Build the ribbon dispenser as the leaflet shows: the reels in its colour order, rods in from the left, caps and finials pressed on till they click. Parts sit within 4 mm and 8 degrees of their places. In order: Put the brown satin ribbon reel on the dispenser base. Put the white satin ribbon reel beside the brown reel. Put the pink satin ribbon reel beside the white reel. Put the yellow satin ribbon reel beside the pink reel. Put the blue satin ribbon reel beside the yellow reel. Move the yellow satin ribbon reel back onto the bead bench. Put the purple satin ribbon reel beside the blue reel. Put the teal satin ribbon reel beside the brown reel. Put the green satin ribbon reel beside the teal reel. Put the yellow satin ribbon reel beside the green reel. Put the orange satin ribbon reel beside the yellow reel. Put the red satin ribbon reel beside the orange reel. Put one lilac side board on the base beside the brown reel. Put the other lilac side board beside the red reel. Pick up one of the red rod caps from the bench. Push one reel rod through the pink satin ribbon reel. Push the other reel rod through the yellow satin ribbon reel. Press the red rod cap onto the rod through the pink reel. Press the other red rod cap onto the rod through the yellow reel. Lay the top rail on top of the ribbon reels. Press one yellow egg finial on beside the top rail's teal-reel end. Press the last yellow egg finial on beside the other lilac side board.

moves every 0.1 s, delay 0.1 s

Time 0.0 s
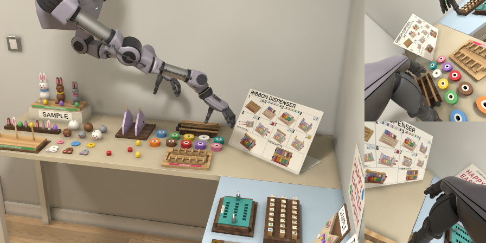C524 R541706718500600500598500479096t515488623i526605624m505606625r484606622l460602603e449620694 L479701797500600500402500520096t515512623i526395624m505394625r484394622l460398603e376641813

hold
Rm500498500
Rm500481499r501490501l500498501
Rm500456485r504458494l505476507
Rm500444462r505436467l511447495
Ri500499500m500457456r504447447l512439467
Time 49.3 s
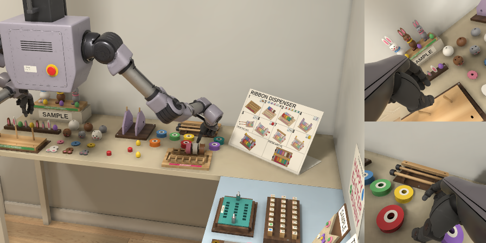C524 R521750773463592513536502593042t515507624i524585626m505544574r489540566l473537559e485679682 L310719773500600500480500402020t515470625i522435626m505436625r489460567l473463559e278682673

R490499510502519502500
R489499510502519502500
R489499510501518502500
R490500511501518502500
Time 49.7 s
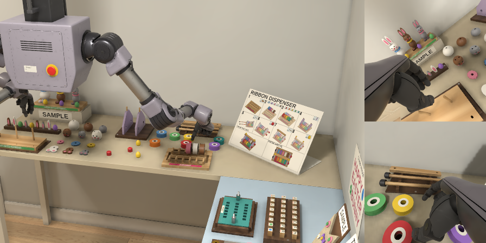C524 R518749777465591523557501582042t515507624i524585626m505544574r489540566l473537559e480683679 L310719773500600500480500402020t515470625i522435626m505436625r489460567l473463559e278682673

R490500512502518502500
R489500511502519502500
R489500510501519502500
R490500510501518502500
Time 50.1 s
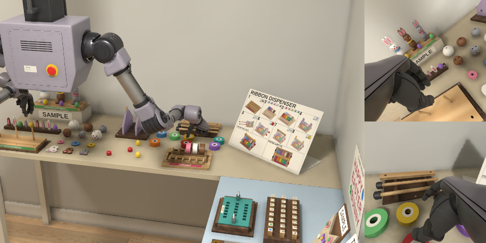C524 R514749782470589534576501565042t515507624i524585626m505544574r489540566l473537559e471689679 L310719773500600500480500402020t515470625i522435626m505436625r489460567l473463559e278682673

R491501511502517502500
R493504508502513501500
R495507505501509500500
R497506502500504500500
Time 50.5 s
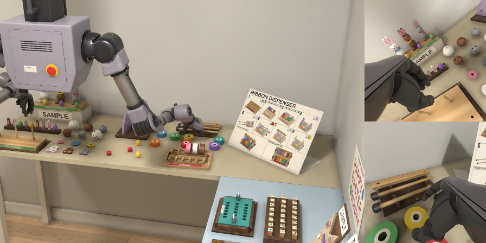C524 R510750786476588542589503545042t515507624i524585626m505544574r489540566l473537559e462693683 L310719773500600500480500402020t515470625i522435626m505436625r489460567l473463559e278682673

hold
hold
hold
R500508500
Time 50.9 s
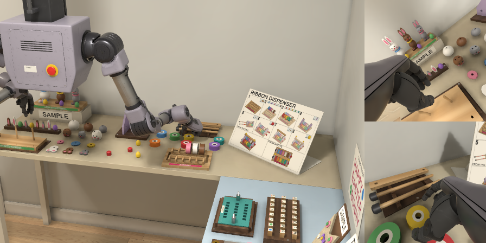C524 R509751787477588543591503542042t515507624i524585626m505544574r489540566l473537559e460693684 L310719773500600500480500402020t515470625i522435626m505436625r489460567l473463559e278682673

R500515500
R500518500
R501515501
R500509500
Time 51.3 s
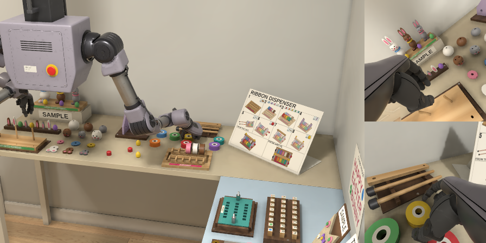C524 R509757787477588543590503542042t515507624i524585626m505544574r489540566l473537559e459694686 L310719773500600500480500402020t515470625i522435626m505436625r489460567l473463559e278682673

hold
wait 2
Ri500498500
Rt500504500i499495500
Rt500507500i499492500
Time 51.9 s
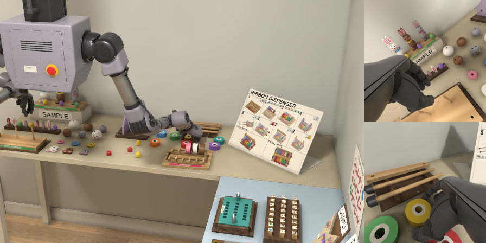C524 R509758787477588543591503542042t515507624i524585626m505544574r489540566l473537559e459694687 L310719773500600500480500402020t515470625i522435626m505436625r489460567l473463559e278682673

Rt500510500i499490500
Rt500510500i499490500
Rt501503500i500495499
Rt502516498i499483496m500500497r500500498l500501498
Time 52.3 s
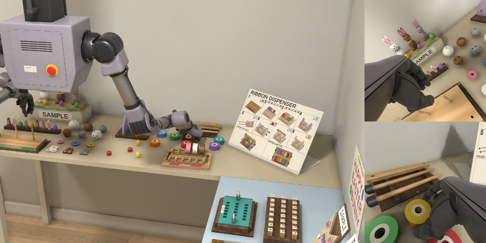C524 R509758787477588543591503542033t515513624i523578626m505544574r489540566l473537559e459694687 L310719773500600500480500402020t515470625i522435626m505436625r489460567l473463559e278682673

R500501500t503529494i498471491r500500497l500500497
R500499500t503534492i497468490m500500497
R500488499499499499500t503536491i497466489m500500497r500500497l500500498
R500478496498498497500t505535491m500500497r500500497l500500498
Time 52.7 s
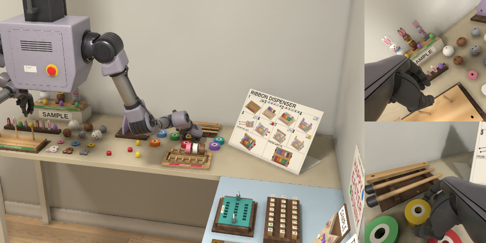C524 R509758787477588543591503542031t514514624i523576625m505544571r489540563l473538557e459694687 L310719773500600500480500402020t515470625i522435626m505436625r489460567l473463559e278682673

R498477492495495493500m500500497l500500498
R496483487492492489500t508535491m500500497r500500497l500500498
R495488485491490487500
R495490485491490486500i497466488m500500497r500501497l500501498
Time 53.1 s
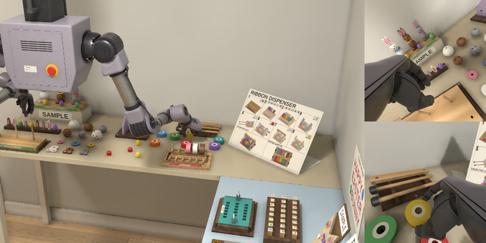C524 R509750783485593534587496550030t512515624i523576625m505544567r489540559l473538554e459694680 L310719773500600500480500402020t515470625i522435626m505436625r489460567l473463559e278682673

R496491485490490486500
R495492485490490487500t508535490m500500497r500501498l500501498
R495492485491491487500
R495493484491490486500
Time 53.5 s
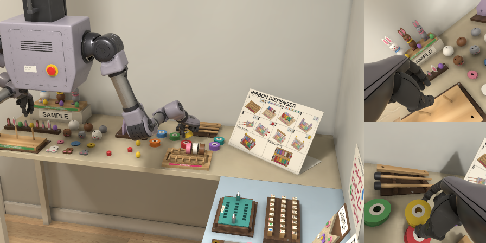C524 R507747777498598521578488561030t512515624i523576625m505544565r488541557l473539553e458694676 L310719773500600500480500402020t515470625i522435626m505436625r489460567l473463559e278682673

R494493485490490487500m500501499r500502499l500501499
R494493484490490487500
R495493485491491487500
R495495484490491486500
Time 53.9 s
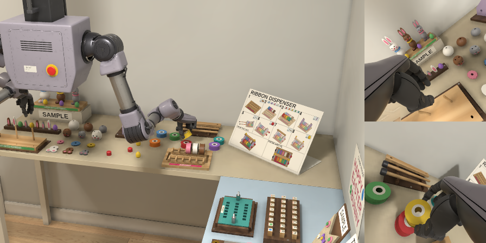C524 R506743769517598507565483574031t513515624i523576625m505545563r488543556l472540551e454695669 L310719773500600500480500402020t515470625i522435626m505436625r489460567l473463559e278682673

R495494484490490486500
R494494485491490487500
R495494484491490487500
R495494484490491487500
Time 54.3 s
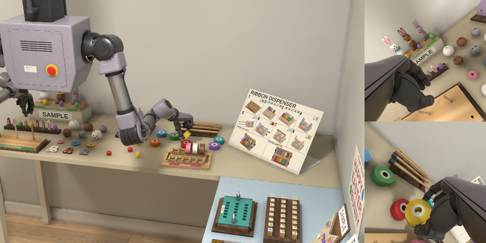C524 R505741762534594499552482584031t513515624i523576625m505545563r488543556l472540551e451695665 L310719773500600500480500402020t515470625i522435626m505436625r489460567l473463559e278682673

R495495483490491486500
R495495484490490486500t508535491l500501500
R495496483491490487500
R495496484491491487500
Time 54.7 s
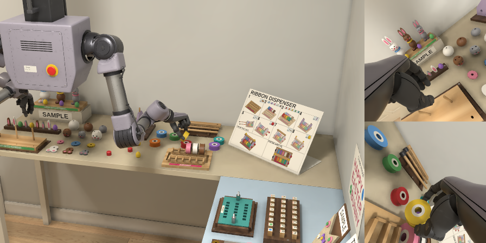C524 R503738755553585492536486592031t514515624i523576625m505545563r488543556l472540551e446695659 L310719773500600500480500402020t515470625i522435626m505436625r489460567l473463559e278682673

R495500483491491487500
R495506485491491488500
R497513488493493491500
R498516493496496494500
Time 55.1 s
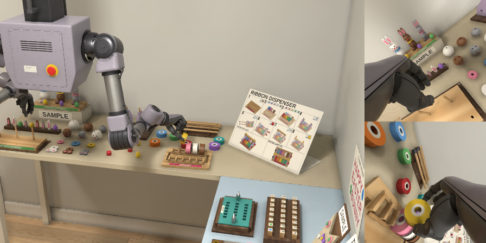C524 R502737749568572490522493597031t515514624i523576625m505545563r488543556l472541551e443694653 L310719773500600500480500402020t515470625i522435626m505436625r489460567l473463559e278682673

R499511497
hold
hold
hold
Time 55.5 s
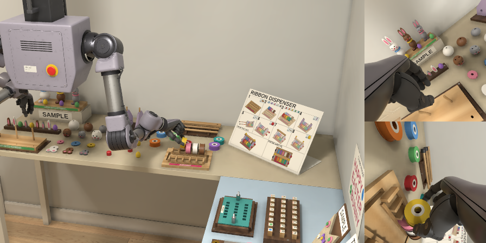C524 R501742747573568490518495598031t515514624i523576625m505545563r488543556l472541551e441694652 L310719773500600500480500402020t515470625i522435626m505436625r489460567l473463559e278682673

R500505501500501501500
R501508501500503502500
R502507501
R503504500500501500500
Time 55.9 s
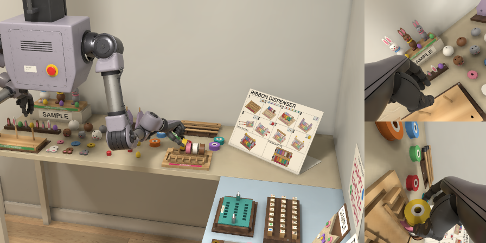C524 R501744747571569488520496598031t515514624i523576625m505545563r488543556l472541551e441694653 L310719773500600500480500402020t515470625i522435626m505436625r489460567l473463559e278682673

R500504499499500494500
R496505500498500489500
R492508501498500486500t504535490
R493509501498500486500
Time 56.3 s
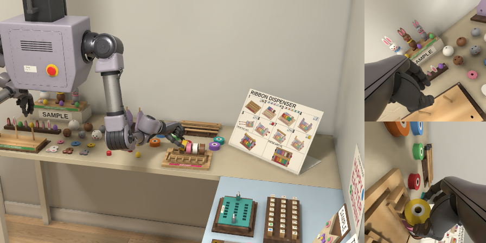C524 R501745747578562487520495598031t516514624i523576625m505545563r488543556l472541551e439695654 L310719773500600500480500402020t515470625i522435626m505436625r489460567l473463559e278682673

R495509501498500489500
R497508501499500493500
R499505500
hold
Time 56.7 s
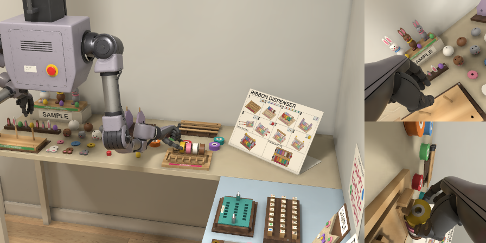C524 R499748747585550486520495598031t514515624i523576625m505545563r488543556l472541551e436696657 L310719773500600500480500402020t515470625i522435626m505436625r489460567l473463559e278682673

R500500500
hold
Rt505527495i498474493
Rt502509499i499491499
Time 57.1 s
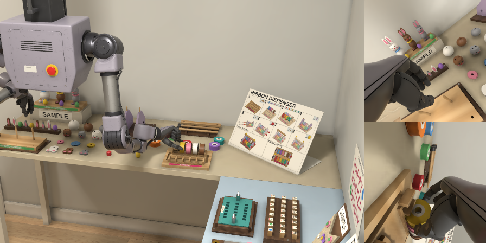C524 R499748747585550486520494598031t514515624i523576625m505545563r488543556l472541551e436696657 L310719773500600500480500402020t515470625i522435626m505436625r489460567l473463559e278682673

Rt500499500i500501500
hold
hold
Rt500499500i500500499
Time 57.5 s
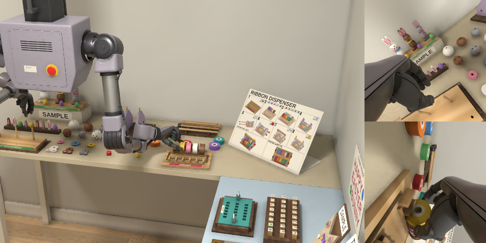C524 R499748747585550486520494598034t514512624i523578626m505545563r488543556l472541551e436696657 L310719773500600500480500402020t515470625i522435626m505436625r489460567l473463559e278682673

Rt500498500i500502500
Rt501494499i501506500m500499503r500499503l500499502
Rt501494500i501509501m500499506r500497506l501498505
Rt501496500i500506500r500497506l501497506
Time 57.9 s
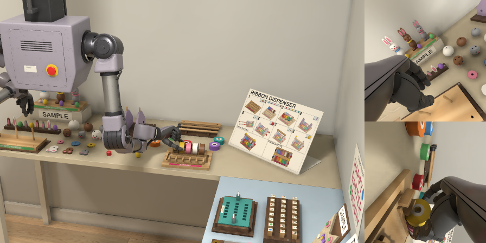C524 R499748747585550486520494598039t514509624i524582626m505544564r488543557l472540552e436696657 L310719773500600500480500402020t515470625i522435626m505436625r489460567l473463559e278682673

Rt501499501i500501500m500500506r500498506l500498506
Rt501501500m500500506r500500505
hold
Rt500501500m500500503r500500502l500500501
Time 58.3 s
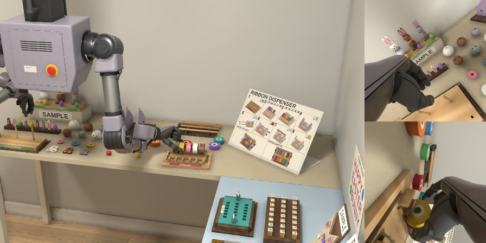C524 R499748747585550486520494598043t515507624i524585626m505544572r489540565l473537559e436696657 L310719773500600500480500402020t515470625i522435626m505436625r489460567l473463559e278682673

R500498500
R499488502500500501500
R498477505500499504500
R495474512501499510500
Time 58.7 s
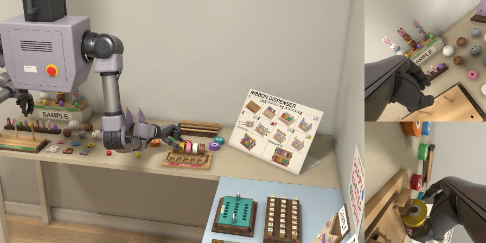C524 R499744748584552486519495598042t515507624i524585626m505544574r489540566l473537559e436696656 L310719773500600500480500402020t515470625i522435626m505436625r489460567l473463559e278682673

R493478520501499515500
R491488525502499517500
R490496526502499518500
R490501525502499519500
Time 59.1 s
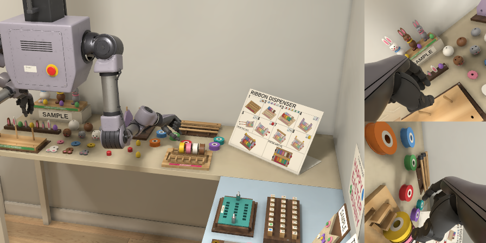C524 R496739756572568489519496598042t515507624i524585626m505544574r489540566l473537559e434697660 L310719773500600500480500402020t515470625i522435626m505436625r489460567l473463559e278682673

R490503525502498519500
R491504525502498519500
R491504524502499519500
R492503525502499519500
